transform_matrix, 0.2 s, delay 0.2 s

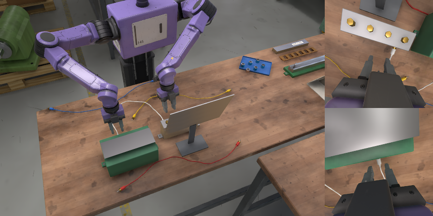R 485 -357 90, 18 -2 -98, -15 -99 0, 34. L 495 -83 103, 19 0 -98, 0 -100 0, 34. Base. Camera 1216 -493 1069, -58 30 -76, 47 89 -1
right matrix: 0.973 -0.146 0.177 0.485 -0.144 -0.989 -0.022 -0.357 0.179 -0.004 -0.984 0.090; gripper: 0.034
left matrix: 0.982 0.000 0.189 0.495 0.000 -1.000 -0.001 -0.083 0.189 0.000 -0.982 0.103; gripper: 0.034
base: 0.000 0.000 0.000

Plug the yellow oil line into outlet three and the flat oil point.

right matrix: 0.916 -0.366 0.163 0.444 -0.360 -0.931 -0.064 -0.325 0.175 0.000 -0.985 0.104
left matrix: 0.860 0.488 0.153 0.479 0.479 -0.873 0.092 0.042 0.178 -0.006 -0.984 0.104
base: 0.000 0.000 0.001
